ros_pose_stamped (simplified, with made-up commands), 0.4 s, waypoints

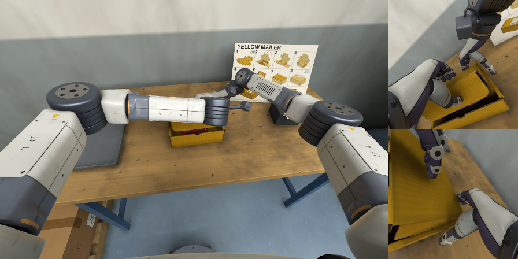R 686 -108 63, -20 13 -97, 55 83 0, 96, tips 15 -12 123, 22 106 124, 4 106 126, -13 107 121, -28 104 102. L 594 -61 149, 30 5 -95, -94 -14 -30, 53, tips 14 -13 125, 21 -81 125, 4 -81 125, -12 -81 122, -27 -83 109. Base. Head -2 49. Camera 128 -3 582, 66 -2 -75, -3 -100 0
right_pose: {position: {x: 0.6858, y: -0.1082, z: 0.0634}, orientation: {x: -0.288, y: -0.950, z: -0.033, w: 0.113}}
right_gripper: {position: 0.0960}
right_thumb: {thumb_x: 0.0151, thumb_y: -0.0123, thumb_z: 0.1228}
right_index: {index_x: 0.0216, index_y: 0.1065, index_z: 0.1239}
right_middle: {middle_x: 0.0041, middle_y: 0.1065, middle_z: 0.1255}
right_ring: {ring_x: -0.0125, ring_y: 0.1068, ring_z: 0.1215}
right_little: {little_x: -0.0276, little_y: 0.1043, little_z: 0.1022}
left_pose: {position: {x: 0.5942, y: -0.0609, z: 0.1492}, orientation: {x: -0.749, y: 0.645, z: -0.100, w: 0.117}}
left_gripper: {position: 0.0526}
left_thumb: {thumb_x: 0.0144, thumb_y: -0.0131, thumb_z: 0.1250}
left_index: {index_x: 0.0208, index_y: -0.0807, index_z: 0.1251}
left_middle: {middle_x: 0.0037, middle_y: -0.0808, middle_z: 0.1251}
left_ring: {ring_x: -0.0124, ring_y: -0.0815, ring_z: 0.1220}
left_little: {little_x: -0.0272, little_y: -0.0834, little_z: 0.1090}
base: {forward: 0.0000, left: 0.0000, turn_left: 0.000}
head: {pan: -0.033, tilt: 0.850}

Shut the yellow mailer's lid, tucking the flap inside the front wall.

right_pose: {position: {x: 0.6844, y: -0.1066, z: 0.0630}, orientation: {x: -0.283, y: -0.952, z: -0.033, w: 0.113}}
right_thumb: {thumb_x: 0.0151, thumb_y: -0.0125, thumb_z: 0.1234}
right_index: {index_x: 0.0226, index_y: 0.1054, index_z: 0.1240}
right_middle: {middle_x: 0.0041, middle_y: 0.1066, middle_z: 0.1255}
right_ring: {ring_x: -0.0125, ring_y: 0.1070, ring_z: 0.1214}
right_little: {little_x: -0.0276, little_y: 0.1039, little_z: 0.1027}
left_pose: {position: {x: 0.5992, y: -0.0599, z: 0.1495}, orientation: {x: -0.749, y: 0.644, z: -0.102, w: 0.118}}
left_gripper: {position: 0.0490}
left_thumb: {thumb_x: 0.0165, thumb_y: -0.0173, thumb_z: 0.1245}
left_index: {index_x: 0.0208, index_y: -0.0809, index_z: 0.1251}
left_middle: {middle_x: 0.0037, middle_y: -0.0810, middle_z: 0.1252}
left_ring: {ring_x: -0.0123, ring_y: -0.0808, ring_z: 0.1220}
left_little: {little_x: -0.0272, little_y: -0.0830, little_z: 0.1089}
